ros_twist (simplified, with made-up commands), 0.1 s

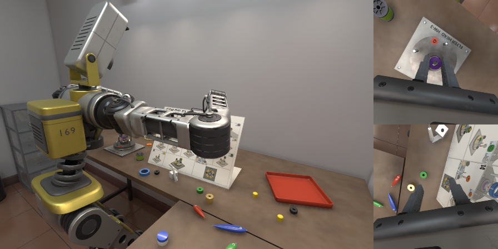R 298 -357 147, -10 14 -98, 83 56 0, 54. L 300 194 85, -32 -14 -94, -40 91 0, 25. Base. Camera -273 -723 453, 75 60 -28, 63 -78 1

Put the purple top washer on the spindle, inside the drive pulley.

right_twist: {linear: {x: 0.000, y: 0.000, z: 0.000}, angular: {x: 0.00, y: 0.00, z: 0.00}}
right_gripper: {position: 0.054}
left_twist: {linear: {x: 0.002, y: 0.001, z: -0.040}, angular: {x: 0.00, y: 0.00, z: 0.00}}
left_gripper: {position: 0.000}
cmd_vel: {linear: {x: 0.000, y: 0.000}, angular: {z: 0.00}}
